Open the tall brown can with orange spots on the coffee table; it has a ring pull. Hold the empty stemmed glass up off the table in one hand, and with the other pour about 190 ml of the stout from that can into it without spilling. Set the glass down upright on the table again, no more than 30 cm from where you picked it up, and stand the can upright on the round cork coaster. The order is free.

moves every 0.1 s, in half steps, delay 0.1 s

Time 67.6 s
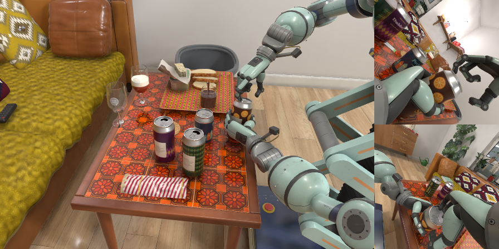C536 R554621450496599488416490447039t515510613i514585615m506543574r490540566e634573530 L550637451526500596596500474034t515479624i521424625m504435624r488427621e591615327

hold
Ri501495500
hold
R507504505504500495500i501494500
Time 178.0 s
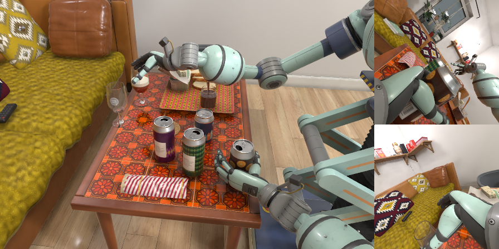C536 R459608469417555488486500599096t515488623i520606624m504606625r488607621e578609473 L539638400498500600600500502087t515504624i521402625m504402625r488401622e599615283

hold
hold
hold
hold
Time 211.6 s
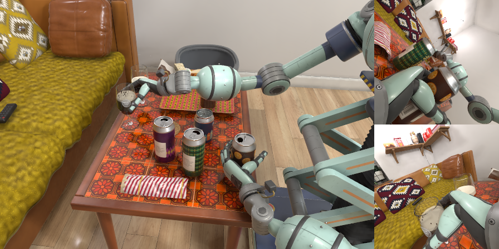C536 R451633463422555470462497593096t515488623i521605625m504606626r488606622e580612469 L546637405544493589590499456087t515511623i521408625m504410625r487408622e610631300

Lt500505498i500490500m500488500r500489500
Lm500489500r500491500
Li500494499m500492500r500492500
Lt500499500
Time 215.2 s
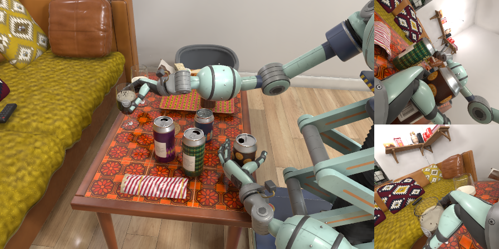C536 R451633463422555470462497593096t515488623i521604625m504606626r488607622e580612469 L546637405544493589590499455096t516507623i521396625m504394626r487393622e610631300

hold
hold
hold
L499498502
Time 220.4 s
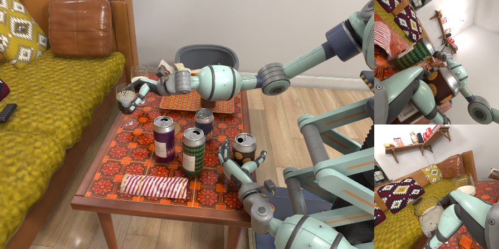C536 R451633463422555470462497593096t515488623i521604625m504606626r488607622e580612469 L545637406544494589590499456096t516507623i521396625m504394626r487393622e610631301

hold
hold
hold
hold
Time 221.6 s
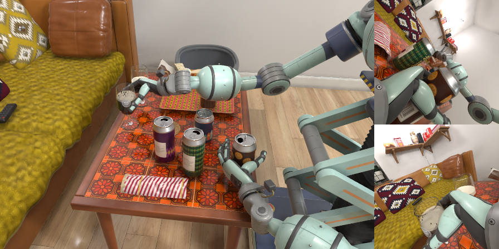C536 R451633463422555470462497593096t515488623i521604625m504606626r488607622e580612469 L545637406544494589590499456096t516507623i521396625m504394626r487393622e610631301

hold
hold
hold
hold
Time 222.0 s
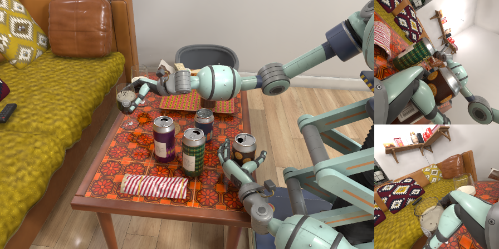C536 R451633463422555470462497593096t515488623i521604625m504606626r488607622e580612469 L545637406544494589590499456096t516507623i521396625m504394626r487393622e610631301

hold
R509492503 L500498494
R515484505 L497496484
R525474509 L491492471
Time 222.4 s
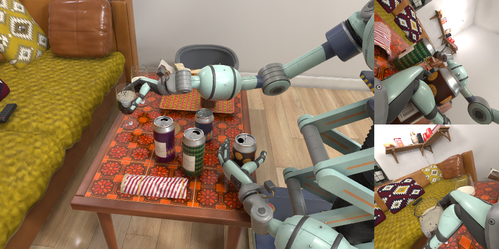C536 R451632464422555470462497593096t515488623i521604625m504606626r488607622e581613469 L545637405544493589590499456096t516507623i521396625m504394626r487393622e610631300

R532464511 L488488462t500500501
R538456513498502499500 L486478455t500503501
R540446514 L483466452t500504500
R538430513 L481448451t500504499
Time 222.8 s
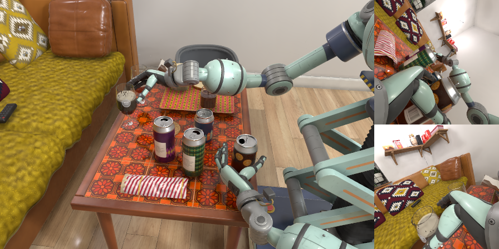C536 R458624467422555470463498593096t515488623i521604625m504606626r488607622e585615474 L542634396544494589590499456096t515509624i521396625m504394626r487393622e610628296

R538422513e501488528 L485438450
R539420505500496500500e500486530 L496434446
R543428498500492500500e503490527 L510436440
R550450485500484500500e514498528 L527444433
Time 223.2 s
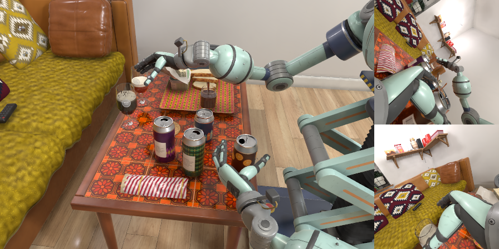C536 R466608468422555469462498592096t515488623i521604625m504607626r488607622e587615480 L540621385544494589590499456096t515512623i521396625m504394626r487393622e609622287

R554472472500474500500 L542450428
R560492462501468498500 L545456431e537458447
R562500456501466498500 L543462439e532460456
R563506452501464498500 L533472452
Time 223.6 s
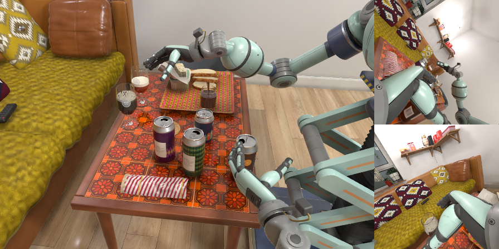C536 R480603460432556453442498581096t515488623i521604625m504607626r488607622e596617490 L549609369544494590590499456096t515512623i521396625m504394626r487393622e619609270

R563506452500462500500 L521482469e517492493
R563506452500462500500 L512490485e504506506
R563506452499464497500
R563506452499464497500
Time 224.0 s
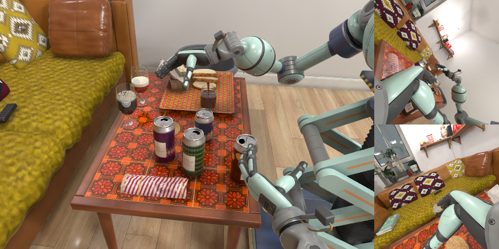C536 R494605449447556436422498563096t515488623i521604625m504607626r488607622e605617498 L552607364544494589590499455096t515512623i521396625m504394626r487393622e623607269

R561504451501462498500
R561504451501462498500
R561506451501464498500e515482531
R561506451499464497500 L503500499
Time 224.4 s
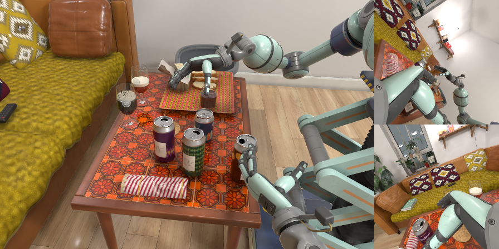C536 R506606439465557426409499542096t515488623i521604625m504607626r488607622e610615503 L551607365545494589589500455096t515512623i521396625m504394626r487393622e623607269

R561504451498464499500
R562504450500464500500
R562506450501464498500
R561504451501464498500
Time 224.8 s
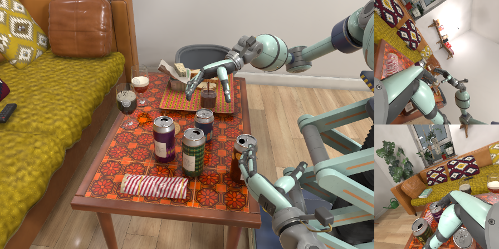C536 R520607428486557419401499516096t515488623i521604625m504607626r488607622e614612509 L552607365545494589589500455096t515512623i521396625m504394626r487393622e623607269

R559504451501464498500
R557504452501466498500
R553504457500468500500
R541502468500476500500
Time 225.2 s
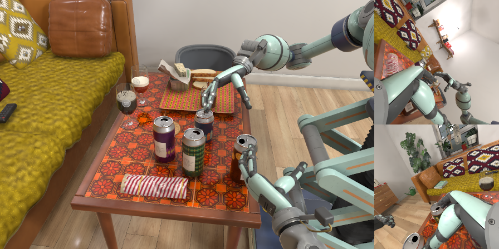C536 R534608417508557418400500490096t515488623i521604625m504607626r488607622e614610511 L551607364545494589589499455096t515512623i521396625m504394626r487393622e623607269

R526502479500484500500
R514500490
hold
hold
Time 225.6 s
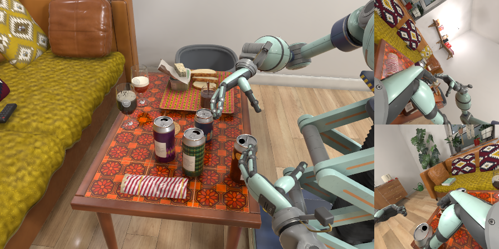C536 R539609414516557420402500480096t515488623i521604625m504607626r488607622e613609511 L551607364545494589589499455096t515512623i521396625m504394626r487393622e623607269

hold
hold
hold
R501500498
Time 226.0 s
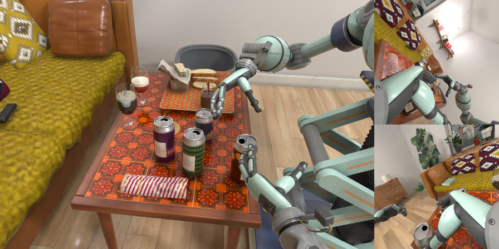C536 R539609414516557420402500480096t515488623i521604625m504607626r488607622e613609511 L551607364545494589589499455096t515512623i521396625m504394626r487393622e623607269

hold
hold
hold
hold
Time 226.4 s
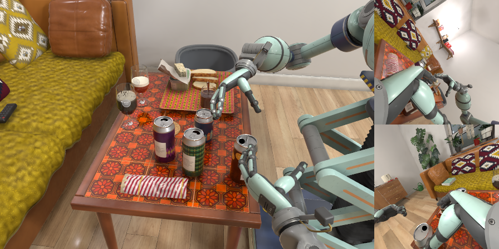C536 R538609414516557420402500481096t515488623i521604625m504607626r488607622e613610511 L551607364545494589589499455096t515512623i521396625m504394626r487393622e623607269

hold
hold
hold
hold
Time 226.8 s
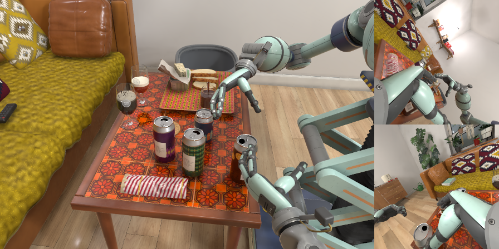C536 R538609414516557420402500481096t515488623i521604625m504607626r488607622e613610511 L551607364545494589589499455096t515512623i521396625m504394626r487393622e623607269

hold
hold
hold
hold
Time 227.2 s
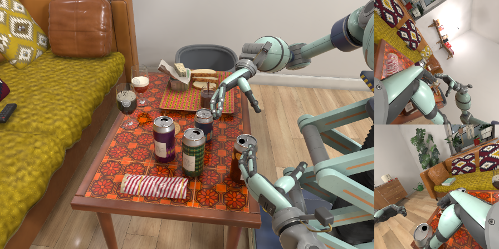C536 R538609414516557420402500481096t515488623i521604625m504607626r488607622e613610511 L551607364545494589589499455096t515512623i521396625m504394626r487393622e623607269

hold
hold
hold
hold
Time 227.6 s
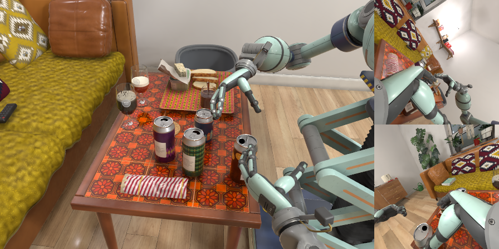C536 R538609414516557420402500481096t515488623i521604625m504607626r488607622e613610511 L551607365545494589589499455096t515512623i521396625m504394626r487393622e623607269

hold
hold
hold
hold
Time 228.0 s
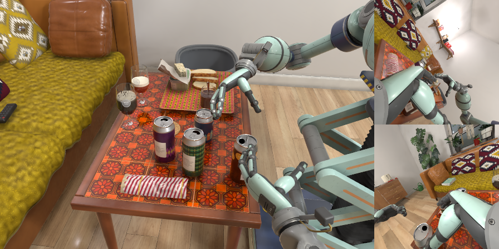C536 R538609414516557420402500481096t515488623i521604625m504607626r488607622e613610511 L551607365545494589589499455096t515512623i521396625m504394626r487393622e623607269

hold
hold
hold
hold
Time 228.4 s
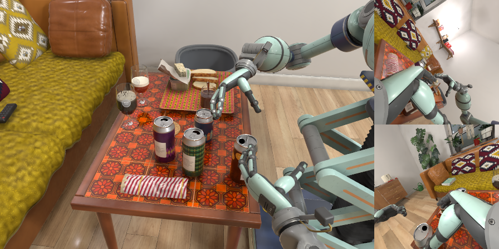C536 R538609414516557420402500481096t515488623i521604625m504607626r488607622e613610511 L551607365545494589589500455096t515512623i521396625m504394626r487393622e623607269

hold
hold
hold
hold
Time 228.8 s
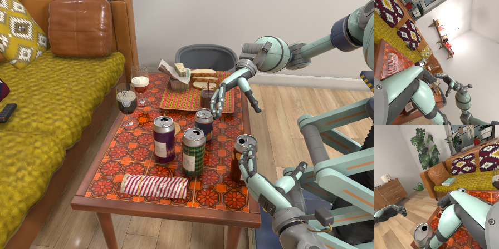C536 R538609414516557420402500481096t515488623i521604625m504607626r488607622e613610511 L551607365545494589589500455096t515512623i521396625m504394626r487393622e623607269

hold
hold
hold
hold
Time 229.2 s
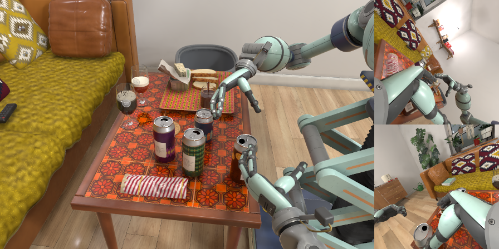C536 R538609414516557420402500481096t515488623i521604625m504607626r488607622e613610511 L551607365545494589589499455096t515512623i521396625m504394626r487393622e623607269

hold
hold
hold
hold
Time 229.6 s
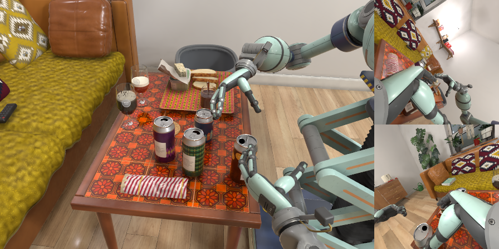C536 R538609414516557420402500481096t515488623i521604625m504607626r488607622e613610511 L551607365545494589589499455096t515512623i521396625m504394626r487393622e623607269

hold
hold
hold
hold
